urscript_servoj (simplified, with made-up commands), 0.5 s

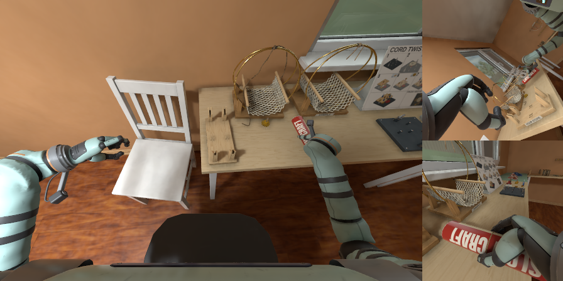R joints 6 27 1 114 19 -93 138, 487 -405 838, 66 13 -74, 10 -99 -9, 39, tips 12 12 104, 17 64 105, 3 62 105. L joints -11 36 23 134 129 -72 -34, 334 234 999, 39 -59 -70, -29 64 -71, 15, tips 14 -20 91, 14 -59 92, 5 -36 62. Torso joints 246. Base. Head 0 50. Camera 130 0 1358, 54 0 -84, 0 -100 0
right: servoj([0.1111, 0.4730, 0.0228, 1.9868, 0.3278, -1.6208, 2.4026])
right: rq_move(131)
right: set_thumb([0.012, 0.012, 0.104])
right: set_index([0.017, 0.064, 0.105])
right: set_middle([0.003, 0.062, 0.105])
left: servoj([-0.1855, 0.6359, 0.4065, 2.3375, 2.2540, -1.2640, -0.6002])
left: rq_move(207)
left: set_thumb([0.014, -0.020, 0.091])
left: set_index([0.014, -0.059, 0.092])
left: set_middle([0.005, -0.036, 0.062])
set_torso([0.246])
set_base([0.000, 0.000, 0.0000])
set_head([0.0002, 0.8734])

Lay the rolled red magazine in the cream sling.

right: servoj([0.1666, 0.2563, 0.1238, 2.1351, 0.3199, -1.9781, 2.5214])
right: rq_move(179)
right: set_thumb([0.014, 0.029, 0.102])
right: set_index([0.017, 0.053, 0.103])
right: set_middle([0.003, 0.055, 0.103])
left: set_thumb([0.014, -0.020, 0.090])
left: set_middle([0.005, -0.036, 0.063])
